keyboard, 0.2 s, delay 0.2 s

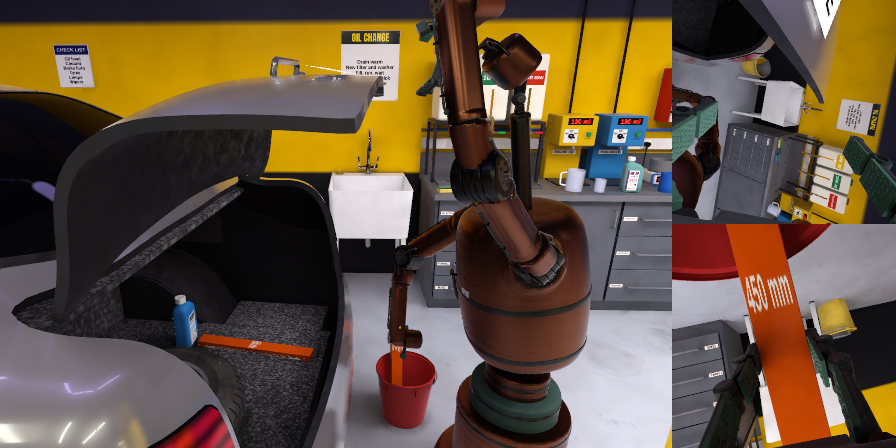R 290 1177 1857, -12 47 88, -99 1 -13, 53. L 217 -26 1184, -26 45 85, 9 -87 49, 138. Camera 1563, 0 31 95, 100 0 0

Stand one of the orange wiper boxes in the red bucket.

R> f17 x12
